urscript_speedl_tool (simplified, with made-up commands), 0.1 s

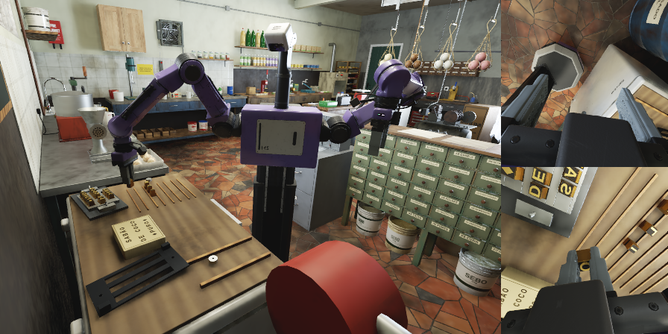R -472 438 967, 1 100 0, 16 0 99, 17. L 400 224 791, 0 100 -1, -57 -1 -82, 94. Base. Camera 562, 1 36 93, 100 -3 0

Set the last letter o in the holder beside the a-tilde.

right: speedl(in_tool([0.278, -0.006, 0.002, -0.01, 0.00, 1.05]), a=5)
right: rq_move(255)
left: speedl(in_tool([0.000, 0.000, 0.000, 0.00, 0.00, 0.00]), a=5)
left: rq_move(0)
set_base([0.000, 0.000, 0.00])
